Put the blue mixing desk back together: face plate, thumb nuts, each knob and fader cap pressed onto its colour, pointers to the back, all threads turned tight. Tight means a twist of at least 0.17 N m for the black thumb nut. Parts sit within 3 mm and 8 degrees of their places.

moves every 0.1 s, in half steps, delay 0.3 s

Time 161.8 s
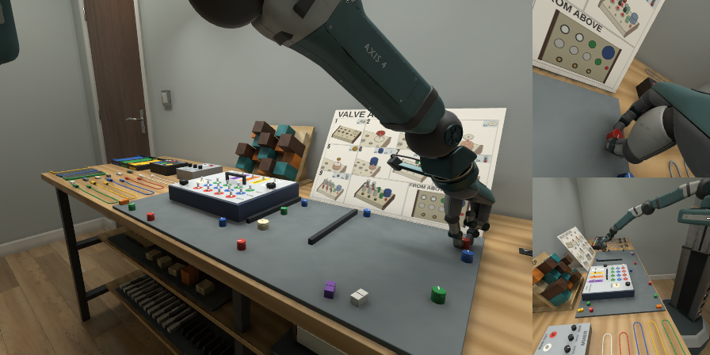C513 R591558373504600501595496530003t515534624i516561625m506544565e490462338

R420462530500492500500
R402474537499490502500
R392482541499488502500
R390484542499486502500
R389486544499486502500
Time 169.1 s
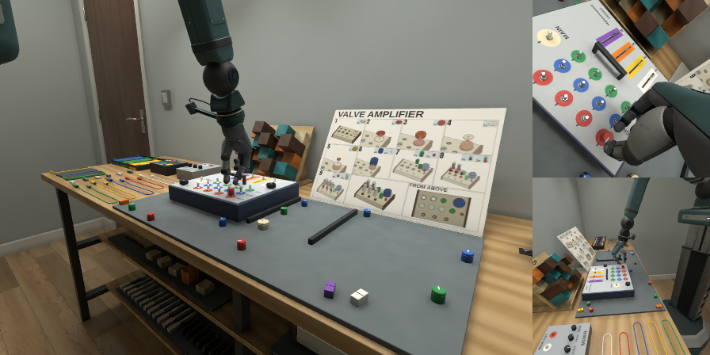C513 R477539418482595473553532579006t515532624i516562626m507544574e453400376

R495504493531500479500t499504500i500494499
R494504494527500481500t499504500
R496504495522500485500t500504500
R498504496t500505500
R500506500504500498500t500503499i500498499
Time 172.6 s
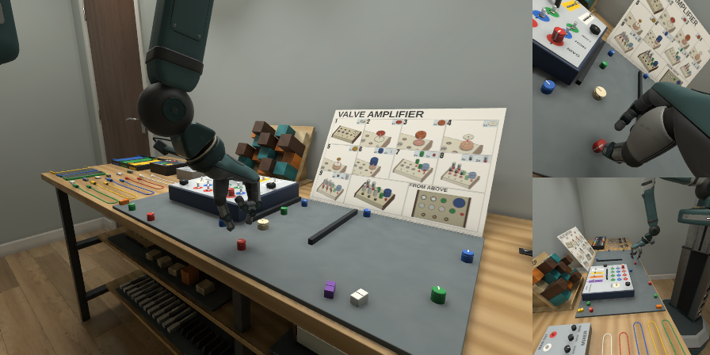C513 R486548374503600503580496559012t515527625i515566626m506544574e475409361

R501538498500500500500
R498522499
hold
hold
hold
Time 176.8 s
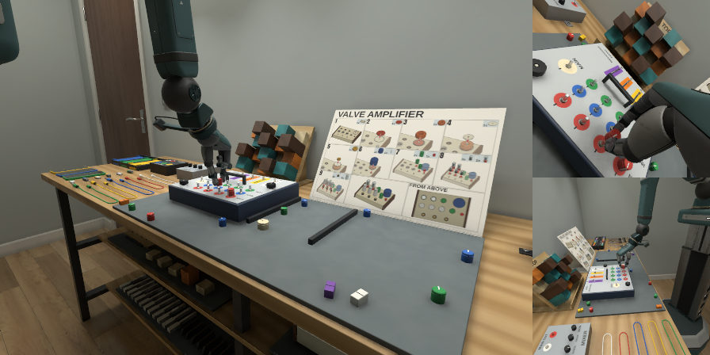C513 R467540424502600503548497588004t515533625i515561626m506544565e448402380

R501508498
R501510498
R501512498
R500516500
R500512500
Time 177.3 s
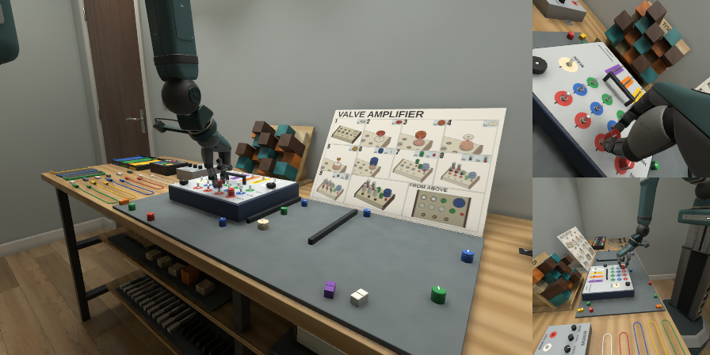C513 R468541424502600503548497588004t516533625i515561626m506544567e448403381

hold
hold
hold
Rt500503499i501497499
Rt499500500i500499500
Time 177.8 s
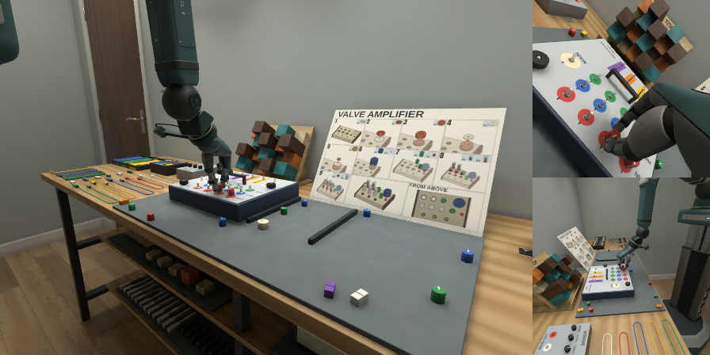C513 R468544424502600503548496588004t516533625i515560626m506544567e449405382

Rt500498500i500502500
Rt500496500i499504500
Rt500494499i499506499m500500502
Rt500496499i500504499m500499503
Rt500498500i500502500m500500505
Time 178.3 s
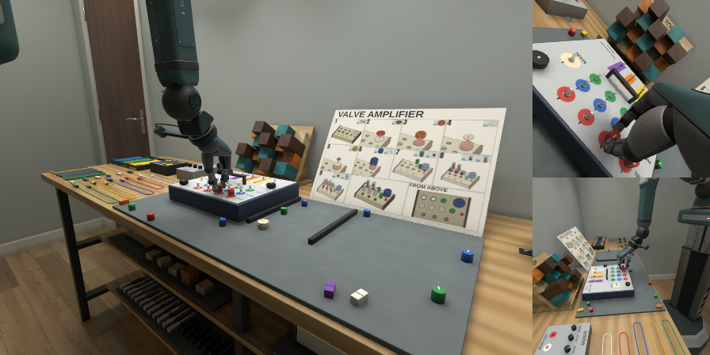C513 R468544424502600503548496588007t516531625i515562626m506544567e449405382

Rm500500505
R502500501493500505500t500501500i500499500m500500502
R502500504476500514500m500500502
R504498509466500519500
R506496510462500522500
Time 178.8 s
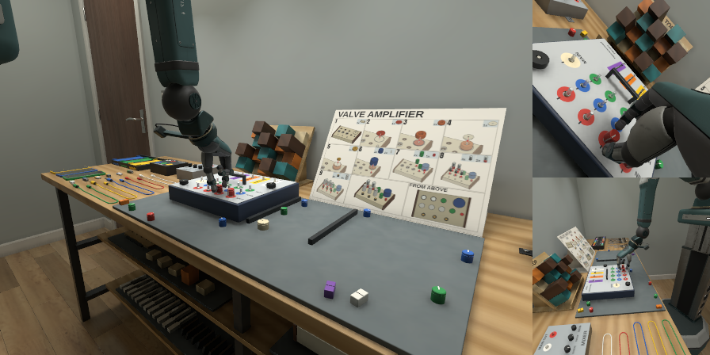C513 R468544424501600502548497588013t515527625i515567626m506543573e449405382

R502496504469500517500
R498498496483500509500
R496498495
R496498500
R495500501
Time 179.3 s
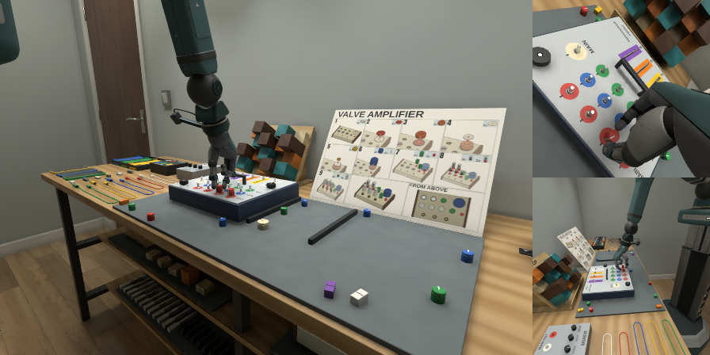C513 R468543424486596475546529584011t516528625i515565625m506543574e448403381

hold
hold
hold
hold
Ri499499501
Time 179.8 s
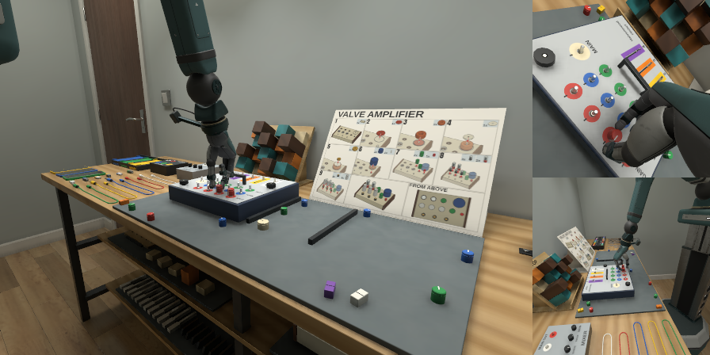C513 R467543424486596474546530584011t516528625i515566625m506543574e448403381

hold
Ri500498500
hold
Ri500498499
hold
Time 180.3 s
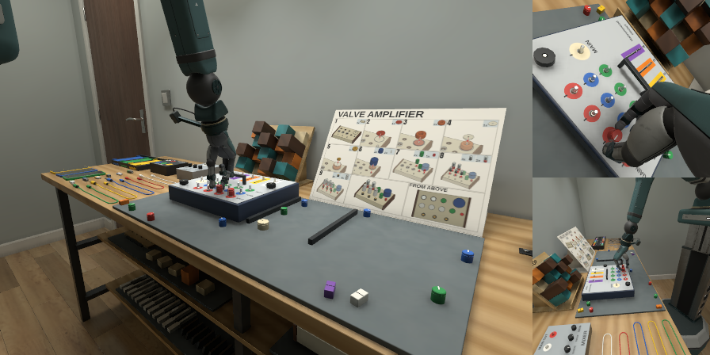C513 R467543424486596474546530584011t516528625i515566626m506543574e448403381

R501500498
hold
hold
hold
R502500504
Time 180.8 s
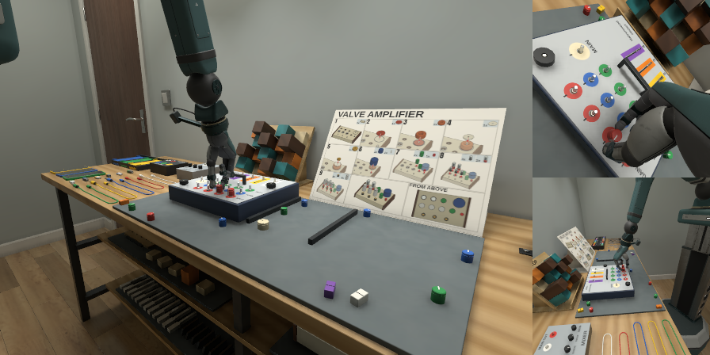C513 R467543424486596474546530584011t516528625i515565626m506543574e448403381

R505498507
R505490507496500502500
R502482504491500504500i500501500
R502480501
R500482500497500501500
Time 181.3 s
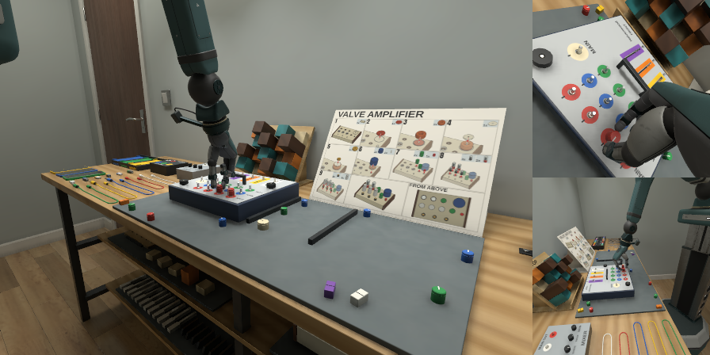C513 R467543425485595474546530584010t516528625i515564625m506543574e448404381

hold
hold
R500500500
hold
R500500500
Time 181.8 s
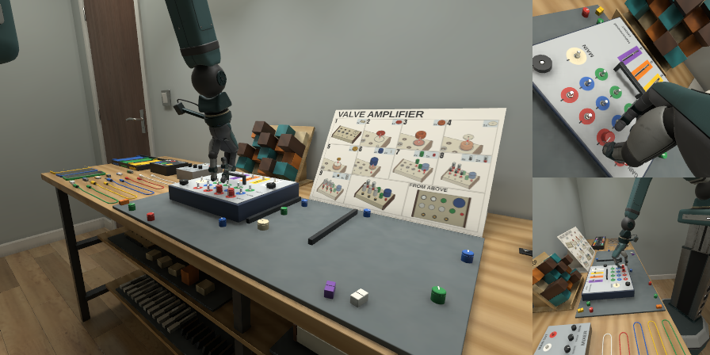C513 R468539425484594470545534583011t516528625i515565625m506543574e448401380

R500506500
R500510500503500499500
R498512499504500498500
R499512497504500498500
R499514497504500498500
R499514497504500498500
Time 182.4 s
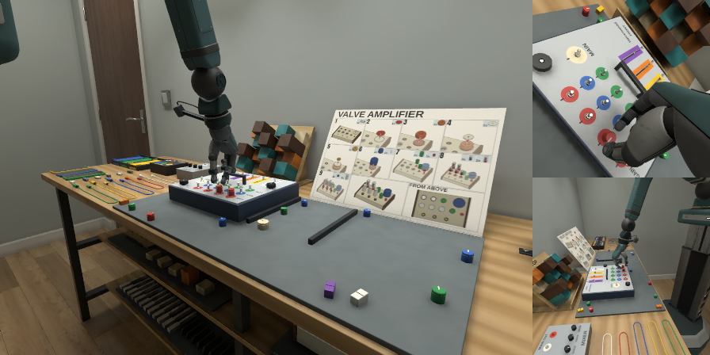C513 R468541425484595471545533583011t516528624i515565625m506543574e448402381

R498508496504500498500
R497502494
hold
hold
R501500498
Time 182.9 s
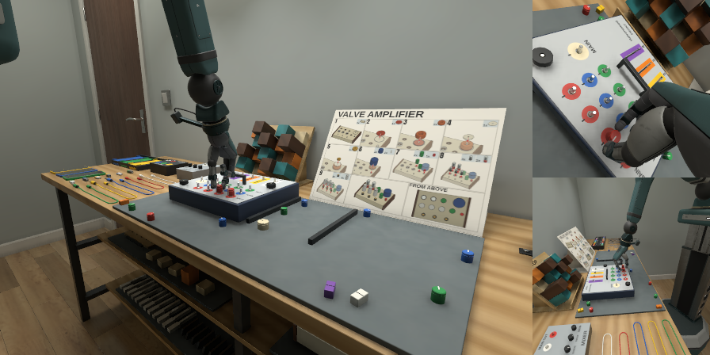C513 R467543424486596474546529584011t516528624i515565625m506543574e448404381

hold
hold
hold
hold
R502500504i500499500
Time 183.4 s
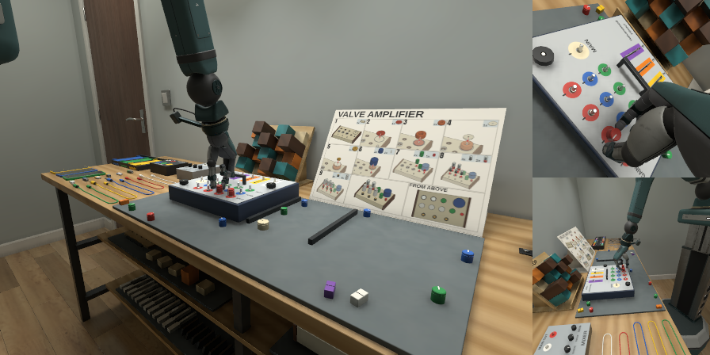C513 R467543424486596474546529584011t516528624i515566625m506543574e448403381

R505498507499500502500
R505490507494500503500
R502482504491500504500
R499480502494500503500
R500484500
R500490500
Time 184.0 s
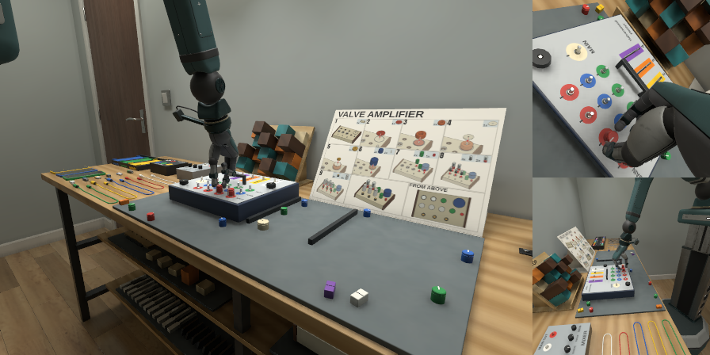C513 R468541425484594471545533583011t516528624i515565625m506543574e448403381

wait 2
R500500500
Rt499505500i500495500
R500500500506500497500
R499500497514500492500t500505500i501495500
R499502495520500489500t500505500i501494500
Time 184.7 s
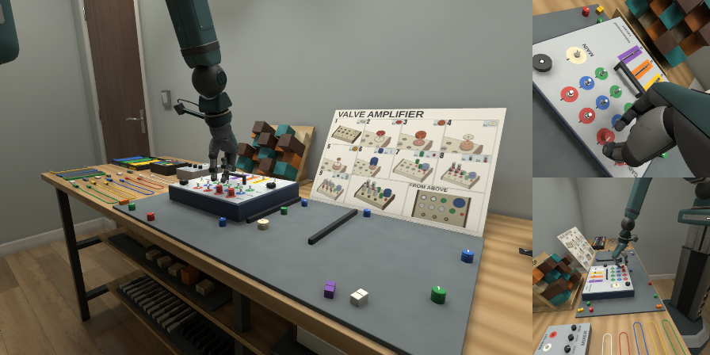C513 R468539425484594470545534583011t516528624i515565625m506543574e448401380

R497502494527500486500t500505500
R495502493533500483500t500505500i500495500
R495502493534500481500t500505500i500494500
R497502494530500485500t500505500i500495500
R498504496523500488500t500505500
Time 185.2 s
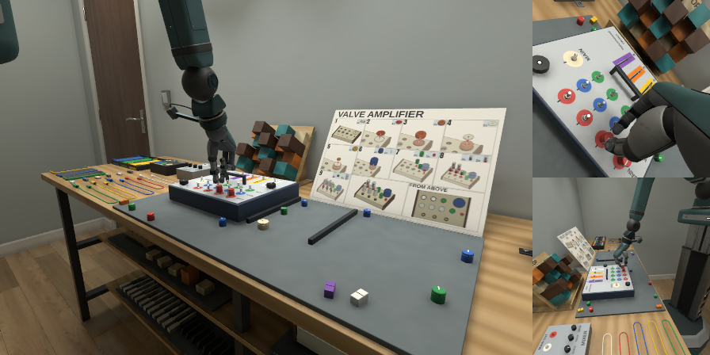C513 R468539425491598484547518586000t515535625i516557626m506543574e447400380

R498504499513500494500t500505498i501494498
R500506500t501509497i502489497m500500498
R500510500t500505498i501494498m500500497
R500514500m500500497
R500520500m500500497
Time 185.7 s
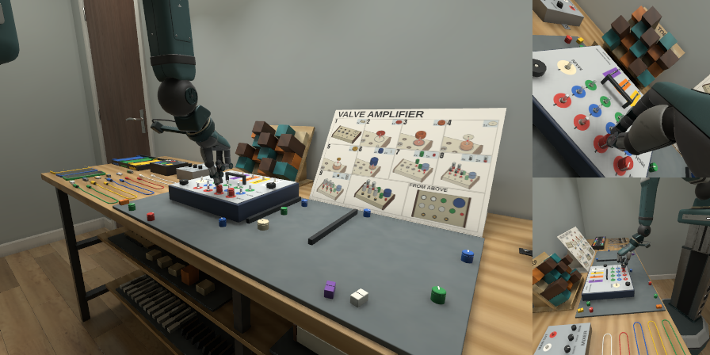C513 R467540424504600507548492587000t515541625i516553626m506543574e448403381

R500526500m500500499
R502530501t500506498i501494498
R503532499t501507498m500500499
Rt501507497i502493497m500501498
Rt501507497i502492497m500500497
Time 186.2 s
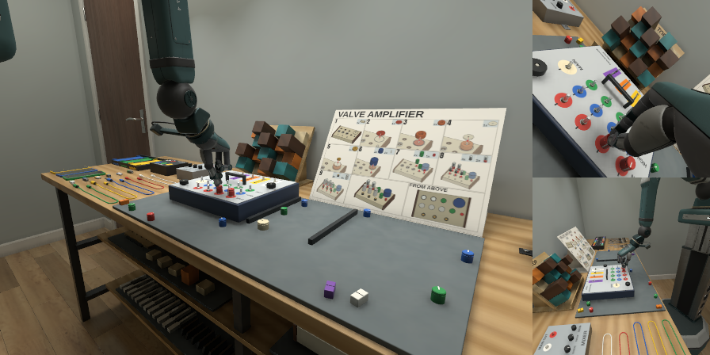C513 R467541424504600508548491587000t514542624i517551625m506543570e448404382

Rt501507497m500500497
Rt501508496i502491496m500500497
Rt501510496i502490496
Ri502491496m500501498
R502526501i500491496m500501498
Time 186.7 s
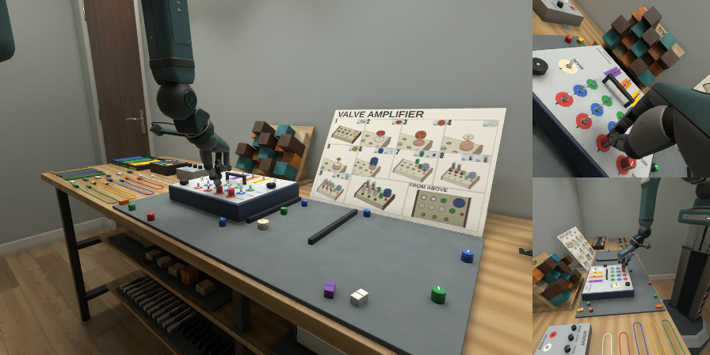C513 R467541424504600508548491587000t515542623i518550625m506544566e448405382

R502510501t501504499i498496498m500500501
R500492500t500493501i496508500m500499506
R483478493500496500500t501485502i496518501m500498508
R461472484500492500500i497518501m500499507
R432484474497488501500i498513500m500500505
R407500469497484501500m500500502
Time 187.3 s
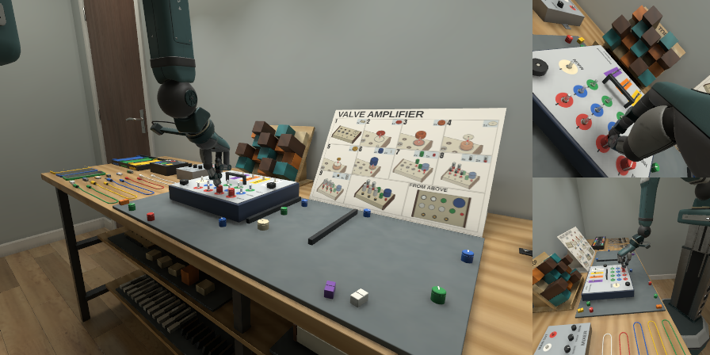C513 R466539424504600507547492588000t514536623i518554625m506543570e447402381

R395512466497480501500i499501500m500501501
R393520465496478502500
R397528465496478502500
R407534469496478502500
R433536479497484501500
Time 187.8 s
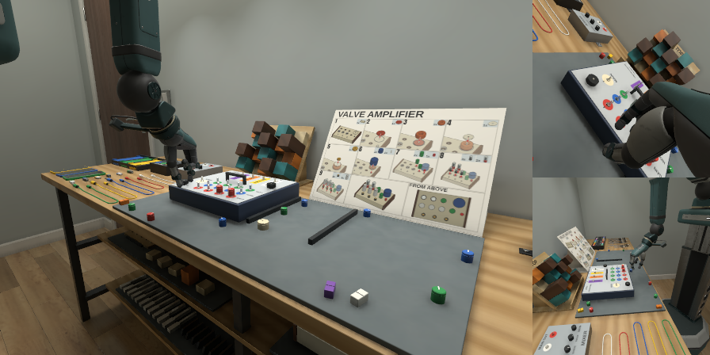C513 R445539416502600506534494594013t515527624i515567626m506543574e439399383

R460534488499492502500t500501500
R481522496
hold
R499500502500500500500
hold
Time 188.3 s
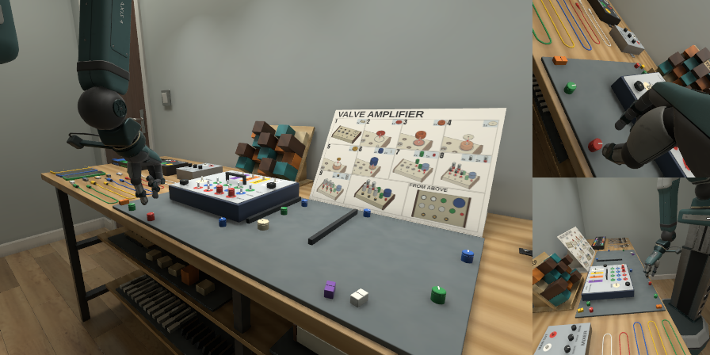C513 R428547410501600504521496598014t515527624i515567626m506544574e428408391

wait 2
R498522499
R498544499
R500550500
R500540500
R501524498
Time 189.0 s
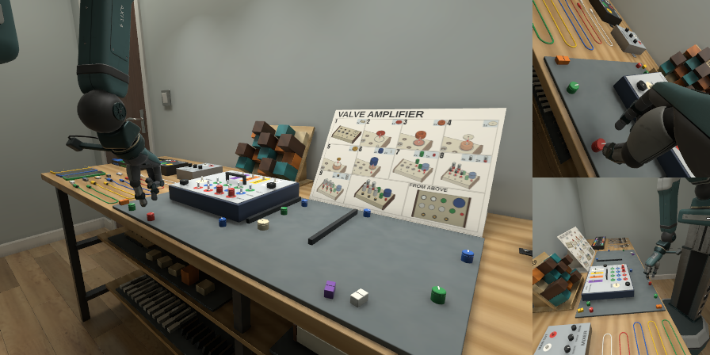C513 R427551410500600504521496598013t515527624i515567626m506544574e428414393

hold
R500500500
hold
Rt500505500i500493500
hold
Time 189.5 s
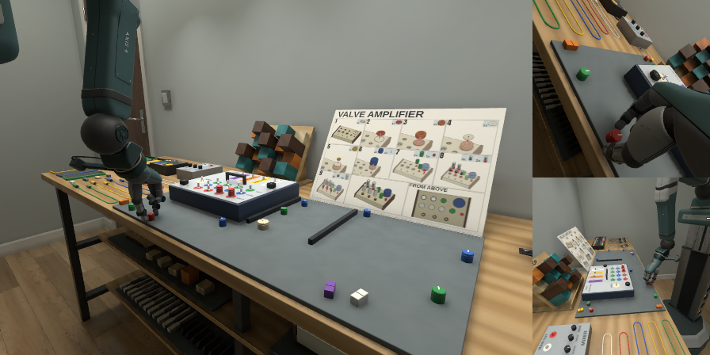C513 R427558410500600504521496598013t515527624i515567626m506544574e428420394

Ri500493500
Rt500504500i501493499
Rt500504500
Rt500503499i501495498
Rt501507497i501492497m500500497
Rt501508497i501491497
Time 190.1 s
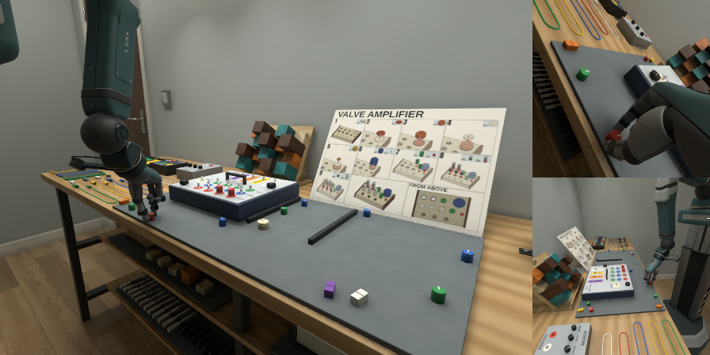C513 R427558410500600504521496598005t515532625i515560626m506544574e428419394

Rt501509498m500500497
Rm500500497
Rm500500497
Rm500500497
hold
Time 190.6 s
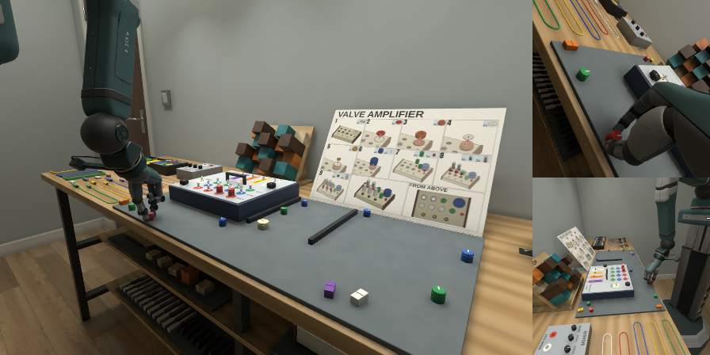C513 R427558410500600504521496598004t515532624i516558625m506544571e428419394

Rm500500497
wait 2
Rm500500497
hold
R500498500
R502484501m500501498
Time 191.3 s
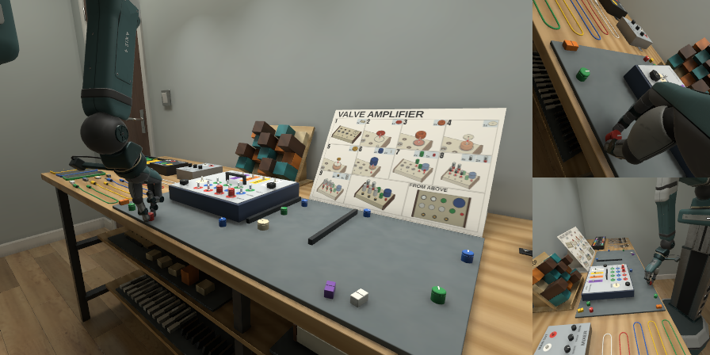C513 R427558410500600504521496598004t515532624i516558626m507544566e428419394

R506466506
R525454517500504500500
R547448530500510500500
R564448542500514500500
R575452551500516500500
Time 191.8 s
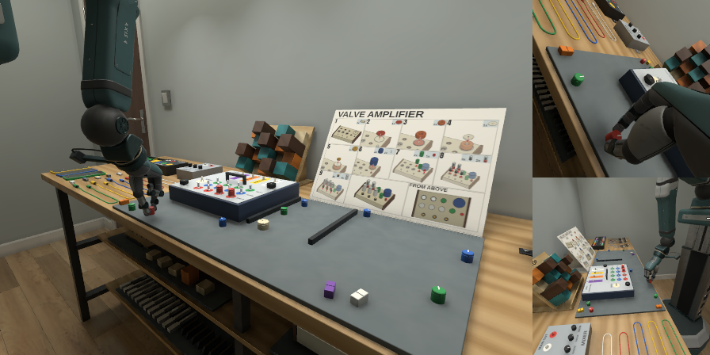C513 R428553411501600504521496598005t515532624i516558626m507545563e428416393

R581458555500516500500
R582464553498514499500
R577474547498512499500
R565486540500510500500
R542502527
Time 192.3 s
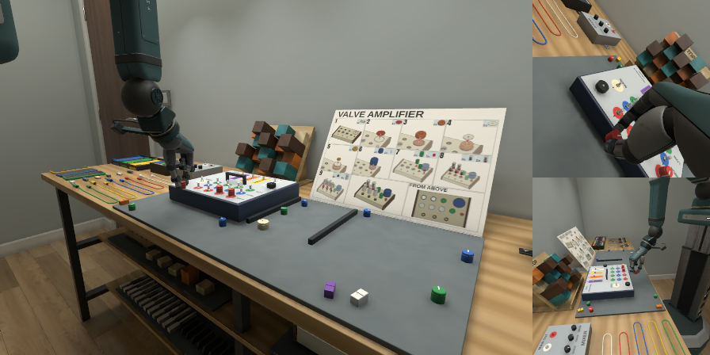C513 R447540424501600504534496594005t515532624i516558626m507545563e436402386

R522514513501502498500
R510512503
hold
hold
hold
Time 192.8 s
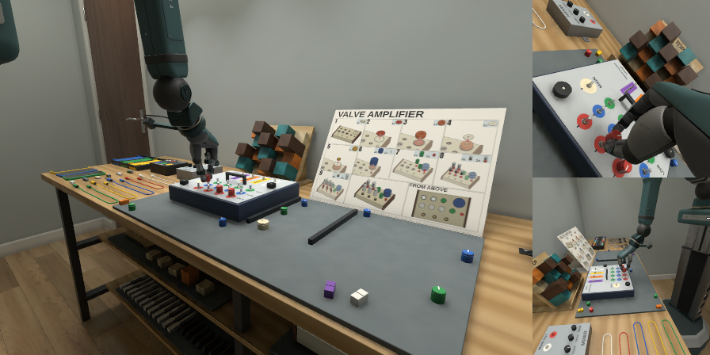C513 R459540431502600503540496592005t515532624i516558626m507545563e442402384

R502506501500502500500
R502512501
R502514501
R500512500500500500500
R500514500
R500514500
